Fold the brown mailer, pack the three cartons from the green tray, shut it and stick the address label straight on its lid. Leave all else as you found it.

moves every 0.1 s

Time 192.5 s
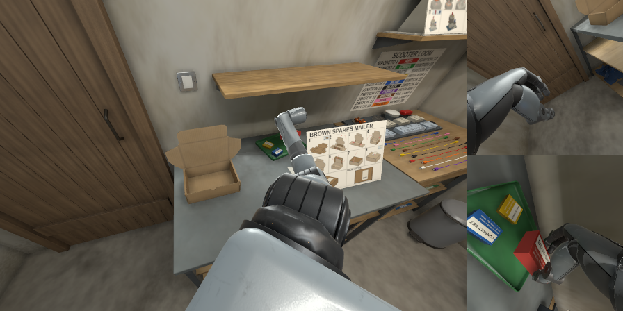C542 R582628440558579522450513586049t517508624i526575625m506574624r487540561e560599324 L374618221495599516532517407030t517477624i526430624m506430625r487460566e435560118 E441542

R465476456492491500500r500500497
R462484451495489502500t500513499m500496499
R460491450497487502500r500501498
R458496452498486503500
R456499454499486503500
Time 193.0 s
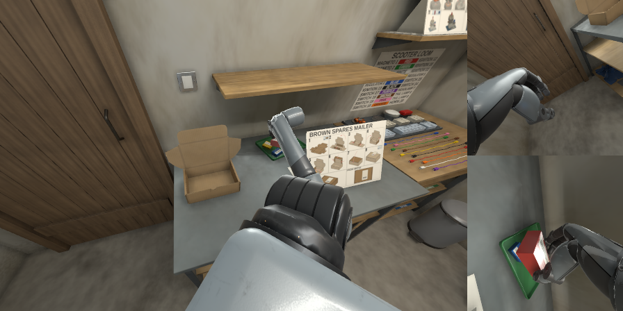C542 R561622416550582529432516571049t516509624i526575625m506574624r487541558e566608307 L374618221495599516532517407030t517477624i526430624m506430625r487460566e435560119 E441542

R455501455499485503500i499491498r500501499
R454502455500484504500
R453503457501484504500
R451504459501483504500e496510469
R450505461502481504500e496508471
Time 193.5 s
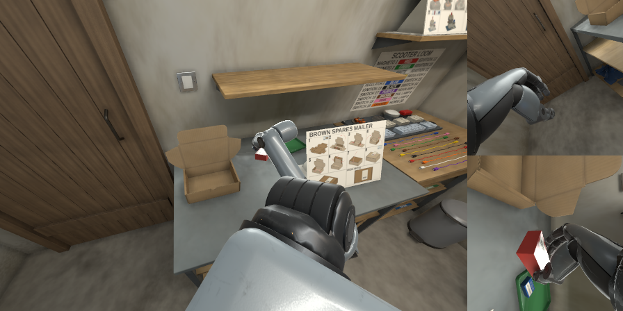C542 R535623394534583543413511548049t516509624i526575625m506574624r487542557e566614289 L374618221495599516532517407030t517477624i526430624m506430625r487460566e434560119 E441542

R449506463502480504500e497506473
R448507465503479504500
R447507468504478504500
R446508471504477504500
R444509477504475504500
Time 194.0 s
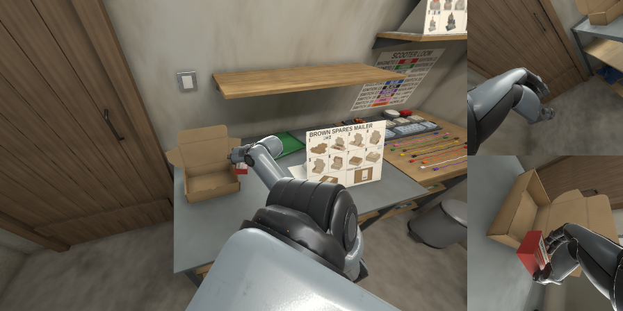C542 R505627378508581558401503510049t516509624i526575625m506574624r487542557e565616278 L374618221495599516532517407030t517477624i526430624m506430625r487460566e435560119 E441542

R444510483505473503500
R450510491505474503500e498501517
R459509498504477503500
R476505501503486502500
hold
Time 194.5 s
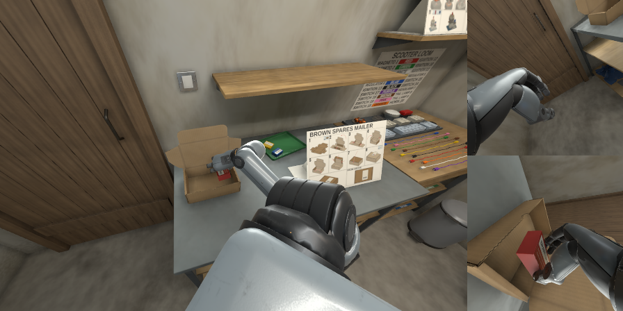C542 R484631375483577562404501473049t516509624i526575625m506574624r487542557e565615285 L374618221495599516532517407030t517477624i526430624m506430625r487460566e435560118 E441542

R499499500500499501500
hold
hold
R499515501
R499529501500499500500
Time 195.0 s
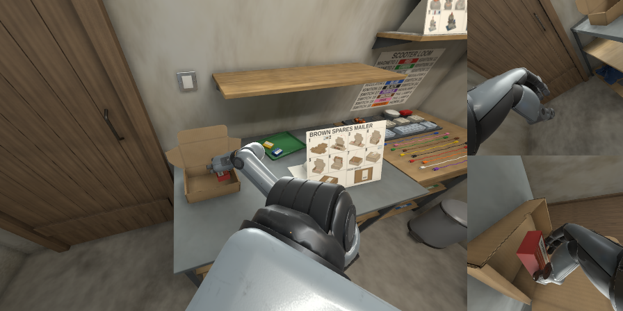C542 R484636375482577562404500473049t516509624i526575625m506574624r487542557e564616285 L374618221495599516532517407030t517477624i526430624m506430625r487460566e435560119 E441542

R500534500
R500531500
R500525500e494504492
R500520499t501510500i499493499m500497500r500501499e495504494
R499513499t500503500i500498500m500499500r500501500e498502496
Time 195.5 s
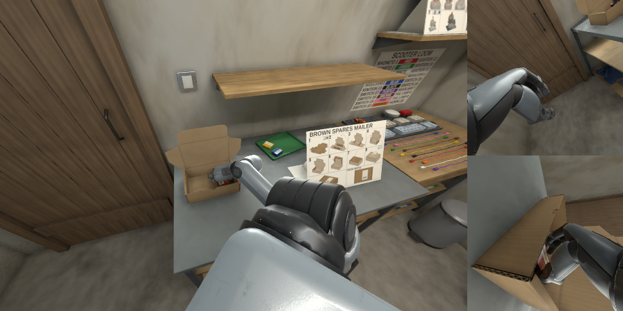C542 R484650375482577562404500472049t516508624i526575625m506574624r486543557e562617281 L374618221495599516532517407030t517477624i526430624m506430625r487460566e435560119 E441542

R500508500t500499500i500501500m500501500r500499500
R501504500t500499500i500501500m500502500r500499501
Rt500499500i500502500m500503500
Rt500498500i500502500m500504501
Rt500495500i501507500m500509501r500500501
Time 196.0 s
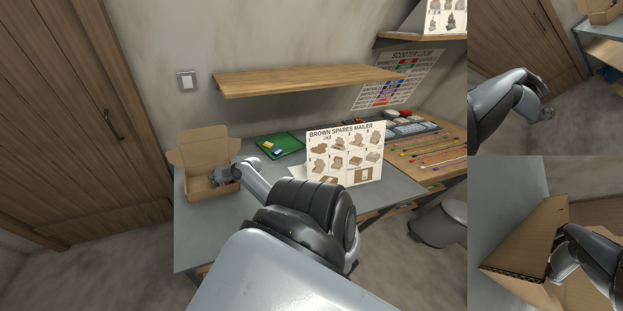C542 R484651375482577562404500472056t516505624i526578625m506577624r487542558e562617281 L374618221495599516532517407030t517477624i526430624m506430625r487460566e435560119 E441542

Rt501495500i501510500m500512501r500499505
R500495500t501497500m500509500r500498506
R500489500t501502500r500499506
R500480500t500504500r500500504
R500470500t500504500r500500503
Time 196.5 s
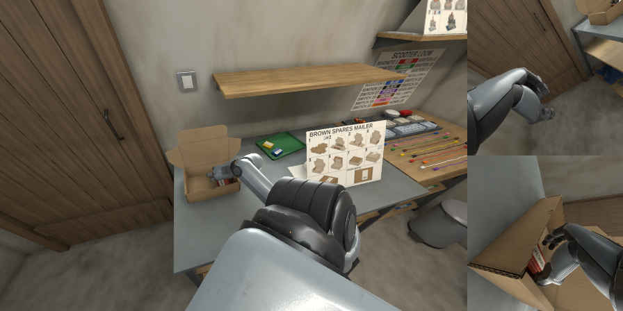C542 R484645375482577562404500472067t517504624i527587625m506588624r487540565e563617282 L374618221495599516532517407030t517477624i526430624m506430625r487460566e435560119 E441542

R500465500
R500467500
R510471505495503500500t500498500i500503500m500503500e502498510
R529475513487509501500
R545481517482514502500
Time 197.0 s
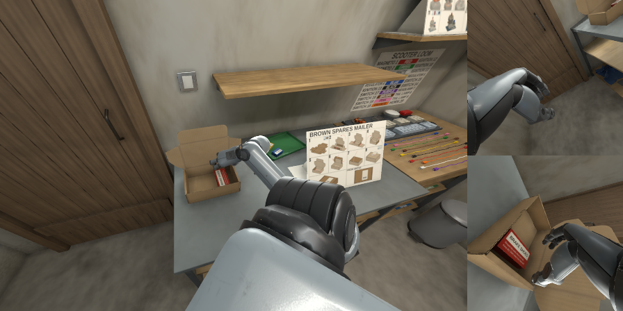C542 R492629378486583553402496481070t517504624i527590625m506590624r487540567e566615288 L374618221495599516532517407030t517477624i526430624m506430625r487460566e435560119 E441542

R556490515481517503500
R560498512483520503500
R559502511485524503500
R554505512488527503500
R549506515491528503500e497504490
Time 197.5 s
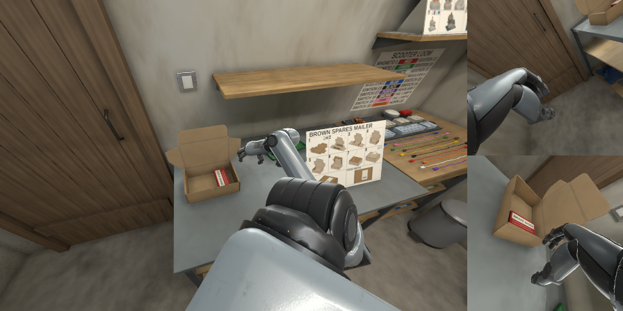C542 R523629384498595532404489526070t517503624i528590625m506590624r487540567e570612285 L374618221495599516532517407030t517477624i526430624m506430625r487460566e435560119 E441542

R543506518493529503500
R538505519495530503500
R533504520496530503500
R529504521497529504500
R526504522498529505500
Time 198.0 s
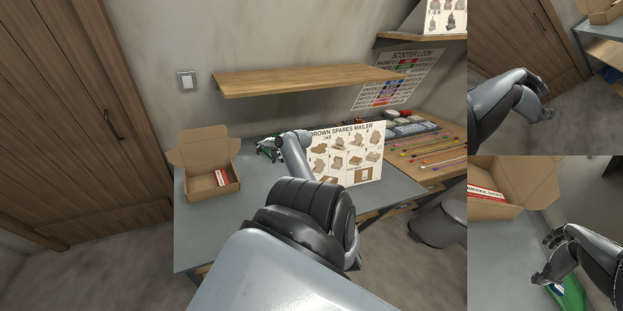C542 R542632394505598522433487573070t517503624i528590625m506590624r487540567e566615284 L374618221495599516532517407030t517477624i526430624m506430625r487460566e435560119 E441542

R523504522498530505500
R521503523499530505500
R519503523499529506500
R517503523499529506500e474510517
R516502524500529507500
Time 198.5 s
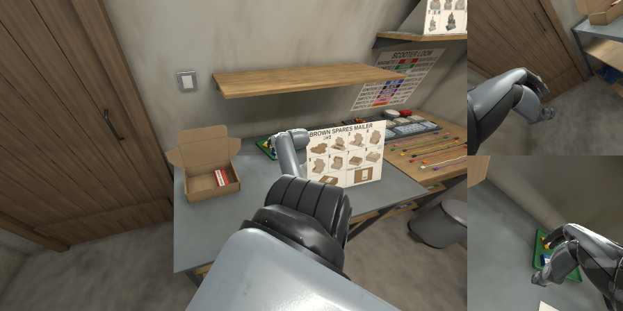C542 R554634406503599516484485597070t517503624i528590625m506590624r487540567e555620290 L374618221495599516532517407030t517477624i526430624m506430625r487460566e435560119 E441542

R515503524500529507500
R514503523499529508500
R513502523499529509500
R513502523500528509500
R512503522500528509500
